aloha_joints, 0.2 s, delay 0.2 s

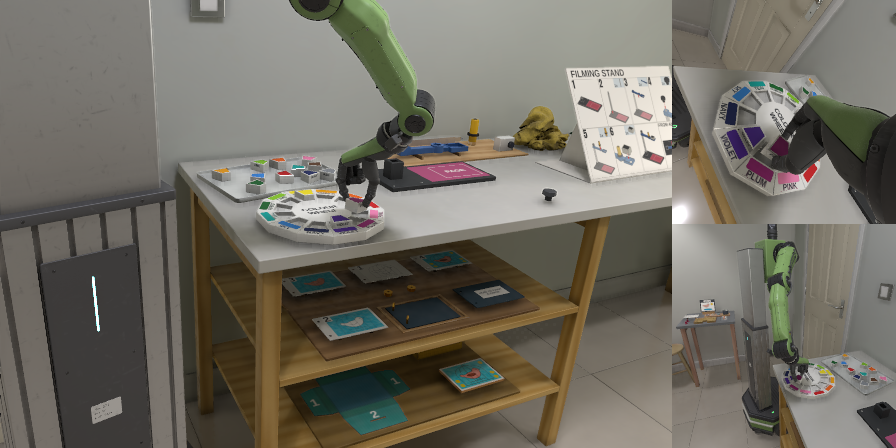R joints -61 46 37 67 28, -98 -551 69, 5 -4 -100, 94 33 3, 18, tips 15 24 124, 15 68 125, 7 45 63, -10 43 56. Torso joints 847. Base. Camera -967 233 488, 71 -60 -38, -63 -78 6
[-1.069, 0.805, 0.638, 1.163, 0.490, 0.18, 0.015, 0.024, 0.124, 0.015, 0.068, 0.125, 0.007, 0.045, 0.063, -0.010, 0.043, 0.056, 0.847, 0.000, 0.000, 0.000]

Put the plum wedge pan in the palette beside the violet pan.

[-1.051, 0.791, 0.628, 1.147, 0.480, 0.02, 0.016, 0.038, 0.121, 0.017, 0.055, 0.122, 0.007, 0.045, 0.063, -0.010, 0.043, 0.056, 0.847, 0.000, 0.000, 0.000]
